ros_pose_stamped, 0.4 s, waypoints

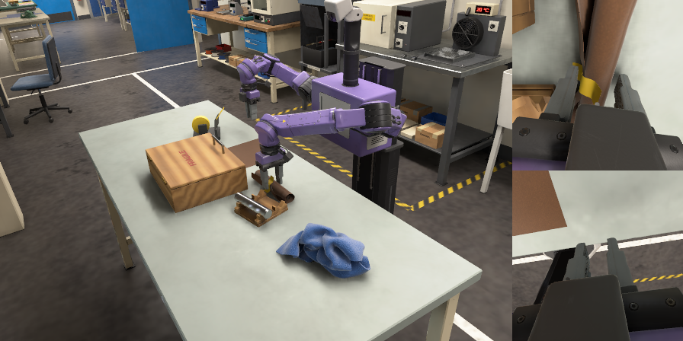R 365 -287 972, 0 1 -100, 4 -100 -1, 24. L 530 171 905, 0 0 -100, -100 -3 0, 47. Base. Camera 1118 1264 1644, -38 -79 -48, -88 47 -8
right_pose: {position: {x: 0.3647, y: -0.2875, z: 0.9718}, orientation: {x: -1.000, y: -0.019, z: 0.001, w: 0.004}}
right_gripper: {position: 0.0244}
left_pose: {position: {x: 0.5297, y: 0.1712, z: 0.9048}, orientation: {x: -0.719, y: 0.695, z: 0.000, w: 0.000}}
left_gripper: {position: 0.0469}
base: {forward: 0.0000, left: 0.0000, turn_left: 0.000}

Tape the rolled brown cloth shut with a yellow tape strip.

right_pose: {position: {x: 0.3654, y: -0.2879, z: 0.9716}, orientation: {x: -1.000, y: -0.024, z: 0.000, w: 0.001}}
left_pose: {position: {x: 0.5314, y: 0.1718, z: 0.9246}, orientation: {x: -0.719, y: 0.695, z: 0.002, w: 0.001}}
base: {forward: 0.0001, left: 0.0000, turn_left: 0.000}
